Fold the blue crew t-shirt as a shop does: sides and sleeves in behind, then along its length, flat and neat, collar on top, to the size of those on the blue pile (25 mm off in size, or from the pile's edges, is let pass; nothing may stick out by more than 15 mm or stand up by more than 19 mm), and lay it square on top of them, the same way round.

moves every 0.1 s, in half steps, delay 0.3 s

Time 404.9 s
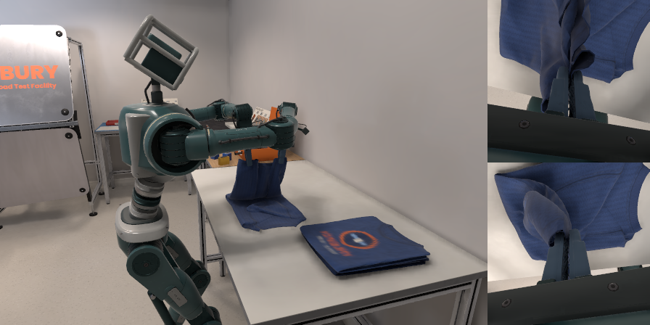C516 R536590559490599505528508404004e526545483 L503590550512599512528508404004e471544614

R489498529 L489500532 B500484500
R490500531 L489500529 B500484499
R491500528 L490498527 B499485499
R490500527 L490498527 B499485500
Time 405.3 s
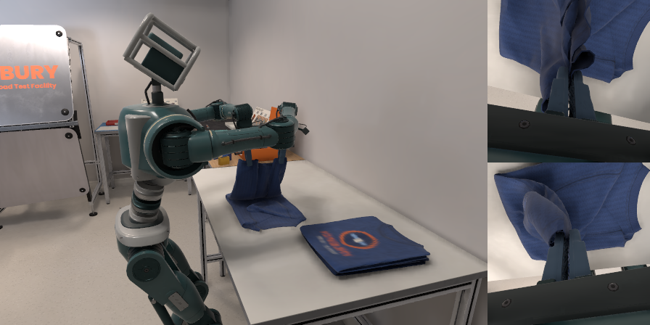C516 R536590558490599505528508404004e526545482 L503590550512599512528508404004e469544613

R490500527 L490500527 B499486500
R492500526 L492500526 B500487500
R492500523 L492500523 B500488500
R492500523 L491500521 B500488500
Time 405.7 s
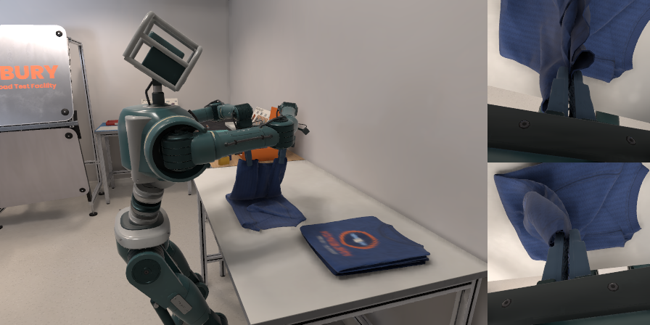C516 R536590558490599505528508404004e525545482 L503590550512599512528508404004e467544612

R493500520 L493500520 B500489500
R494500517 L495500519 B500490500
R494500517 L494500517 B500491500
R495500515 L495500515 B499492500
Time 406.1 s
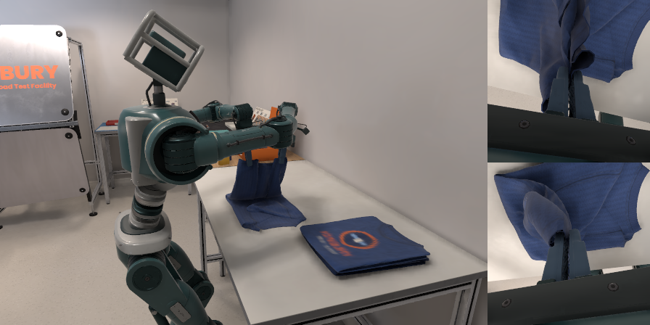C516 R536590558490599505527508404004e524544482 L503590550512599512528508404004e464545610

R495500512 L495500512 B499493500
R495500512 L494500510 B500494500
R496500509 L496500509 B500495500
R500500507 L500500507
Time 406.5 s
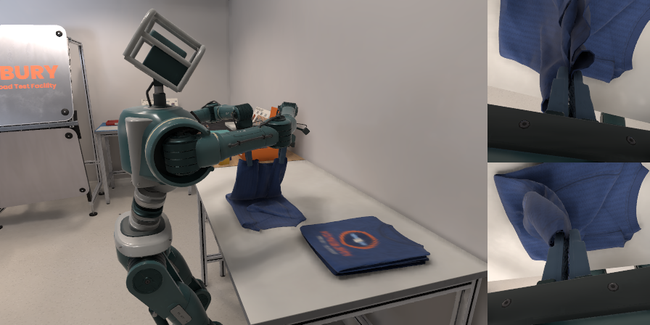C516 R536590558490599505528508404004e524544482 L503590550512599512528508404004e462545610

R499498503 L499500503 B500498500
L499500503
R500500500
hold
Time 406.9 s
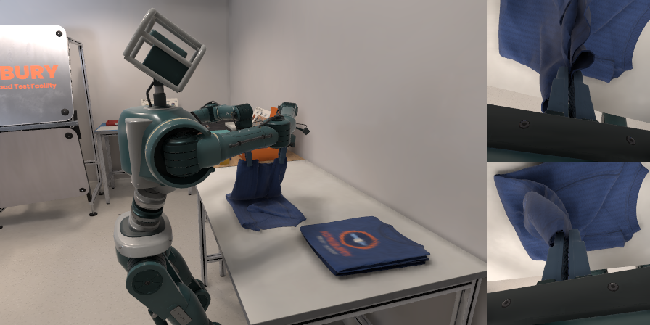C516 R536590558490599505527508404004e523544483 L503590550512599512528508404004e461545609

hold
hold
hold
hold
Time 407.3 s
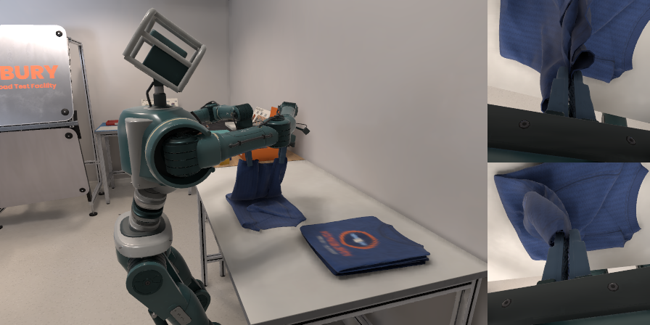C516 R536590558490599505527508404004e523544482 L503590550512599512528508404004e461545609

R504510486503502501500 L505510485503496501500
R509522472505506504500 L508520470505492501500
R512528465506508506500 L511526463507490500500
R510526469507508505500 L510528466507490500500
R509528472506508503500 L508530470505492501500
R509528472506508506500 L508530470505492501500e534498466
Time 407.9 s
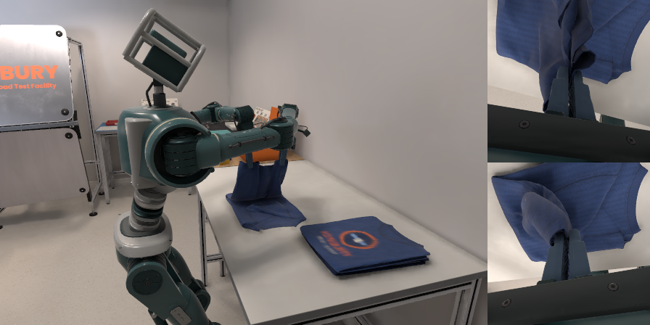C516 R537593555489599507526510404004e526546478 L504593547511598514531510405004e465546606

R509532472506508506500 L509530472507490500500e533484465
R508532474507508505500 L509530472509490499500e533490462
R508534477507508505500 L507534473507490500500e529506467
R509536479507508505500 L507536475507492500500
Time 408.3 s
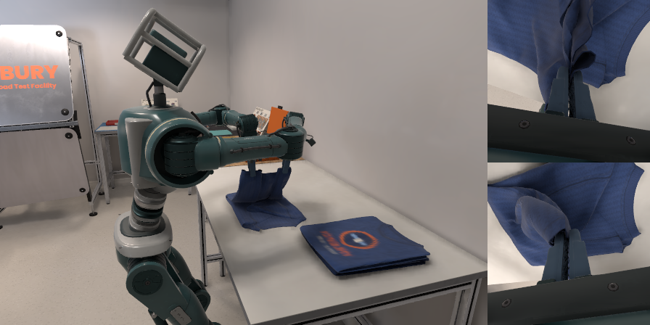C516 R539599548486598513519515403004e531551468 L506599540508598519537515408004e473547599

R509540479507510505500 L508540477509492499500
R508542477509510504500 L508542477509490499500
R506542478509510504500 L508542477510490501500
R507542480507508505500 L507542480512490500500
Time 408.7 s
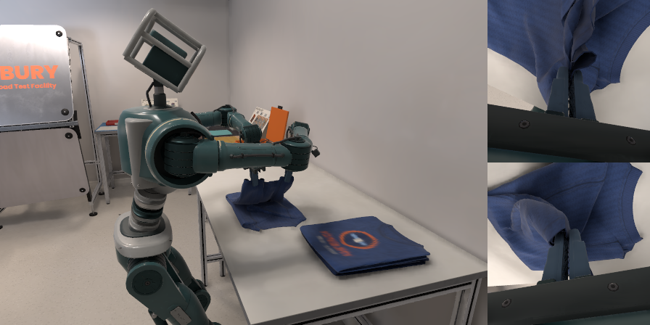C516 R542607543483597520512522403004e534558457 L508607533506596526544521413004e482549589

R506540483507508505500 L506540483509492499500
R505536485507508505500 L504536484506494499500
R505534488507508505500 L505534485506494499500
R503530489506506503500 L504532486507494500500
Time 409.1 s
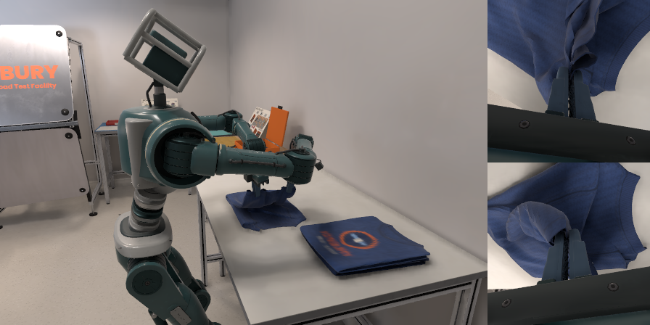C516 R543616539482595526505527404004e535563451 L510616529504594533550527418004e486552582

R503528489505504504500 L502528487507494500500
R503528489505504504500 L503526489506496499500
R504524491506504503500 L504524491506496499500
R501522495504504502500 L502522492504496500500
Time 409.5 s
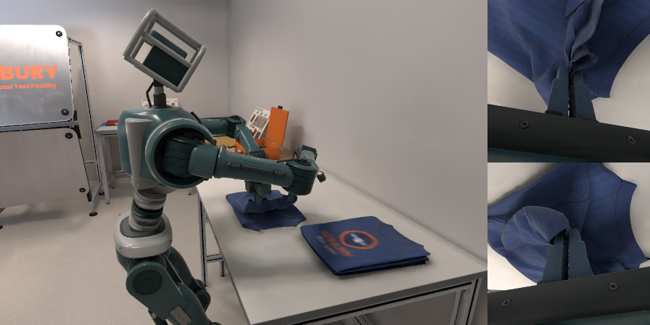C516 R544623536480593532499533405004e535568446 L511623526502592538553531421004e489557575

R502512496 L501512497
L500504500
R500500500
hold
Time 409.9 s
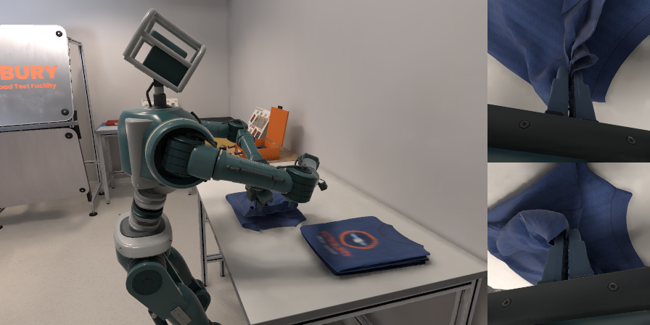C516 R545629534479591536495536407004e534572442 L511629524501590543556535425004e490560570

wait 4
R501508497502498499500 L501508497501502502500
R501516495503494498500 L501516495502506503500
R500522493502492496500 L501522495500508504500
R503524494502492496500 L501524495500510504500
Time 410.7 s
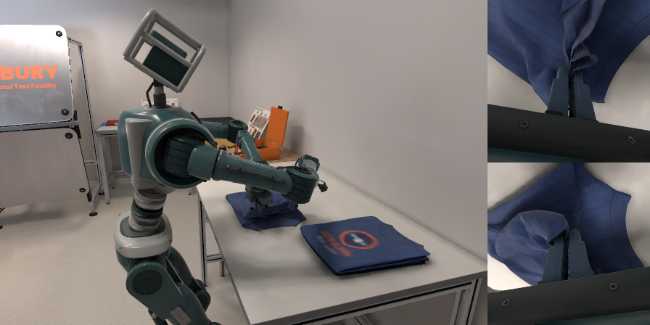C516 R545629534479591536496536407004e534572442 L511629524501591542556535425004e491561570

R501522495502492496500 L501522495499508503500
R501518495501492497500 L503518494499506503500
R501510497 L502510496501504502500
hold
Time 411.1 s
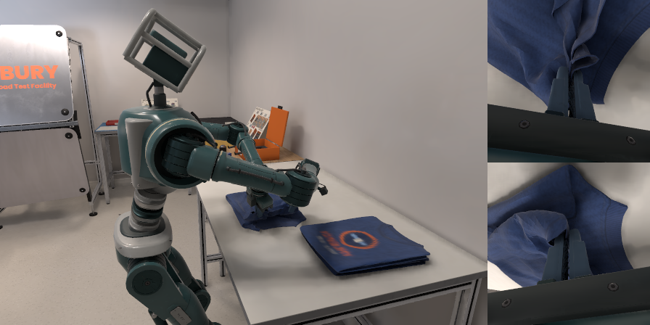C516 R545633533479591536501537407004e533574441 L512633523501590543551537422004e491562568

R500500500502500499500
hold
L500500500
R500500500
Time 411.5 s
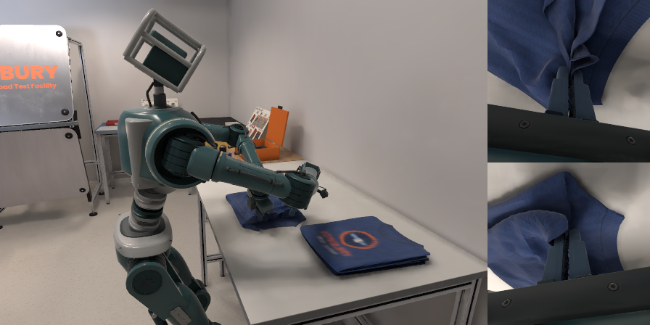C516 R545636532479591536505537407004e533575441 L512636522501590543548537420004e491564567

hold
R500500500500500500511
R502500499
R504502500
R505502501
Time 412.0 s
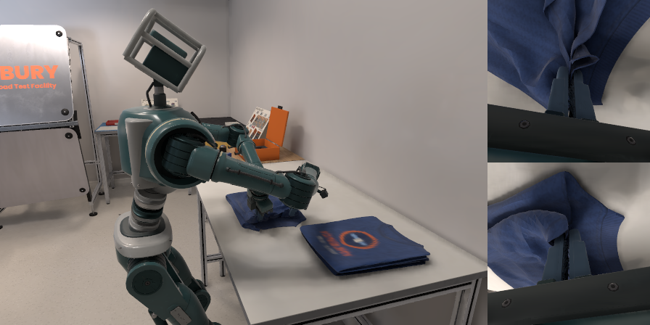C516 R545636532479591536505538408004e533575441 L512636522501590543548537420004e491564567

R508502502
R513500502499498498500
R520500502497498495500
R527502503496498493500
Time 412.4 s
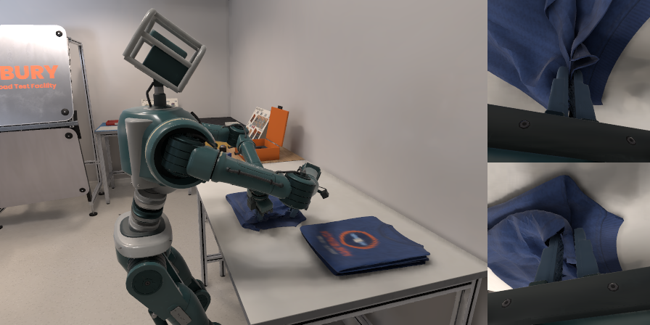C516 R546636532479591536505538408015e533576442 L512636522501590543548537420004e491564567

R530502503495496491500
R531502505495494491500
R531502505495496491500
R532500507494496490500
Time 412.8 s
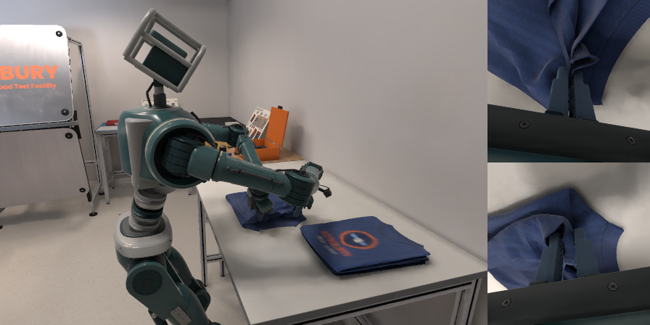C516 R551637532482592534508536407015e533574445 L512636522501590543548537420004e491564567

R535500508494496490500
R535500508493498492500
R532500507493498492500
R524500505492496491500
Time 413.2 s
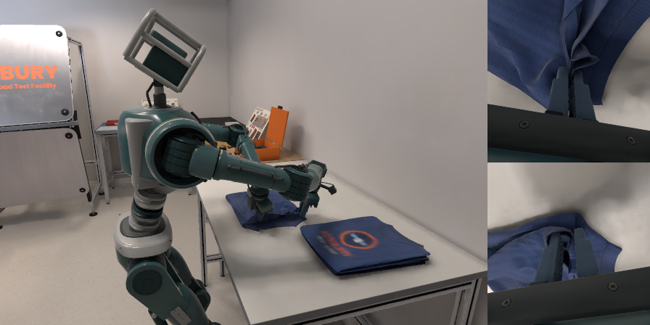C516 R557637533487594530513532406015e533573449 L512636522501590543548537420004e491564567

R515498503493496492500
R506494503493496492500
R502488503495496491500
R501480506496494493500
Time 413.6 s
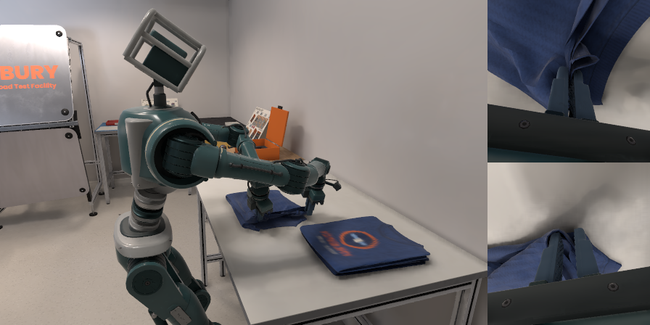C516 R563637535492597525517526405015e532571456 L512636522501590543548537420004e491564567

R501474506494494494500
R498468508494494494500
R497462511496494493500
R497460511494492494500
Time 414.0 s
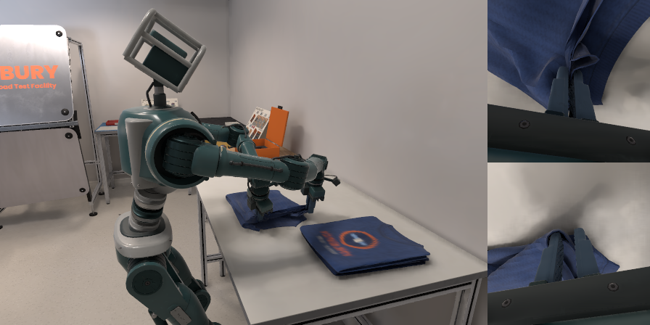C516 R564634536496598520522521405015e532568458 L512636522501590543548537420004e491564567

R498468508495494496500
R499484503
hold
R500500500
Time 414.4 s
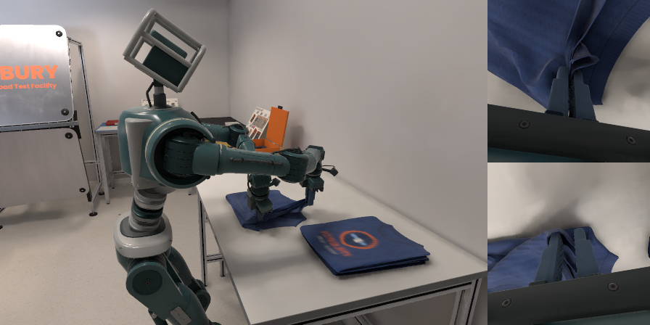C516 R564626538500599516528516405015e532564461 L512636522501590543548537420004e491564567

hold
hold
hold
R499500503
hold
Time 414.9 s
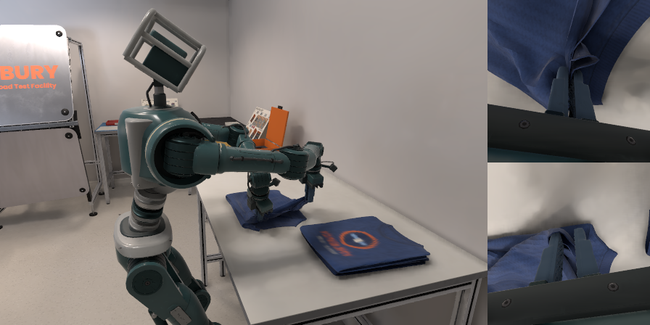C516 R564624538500599516529515405015e532562461 L512636522501590543548537420004e491564567

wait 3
R502500499500500500492
R502500499500500500492
R500500500500500500492
hold
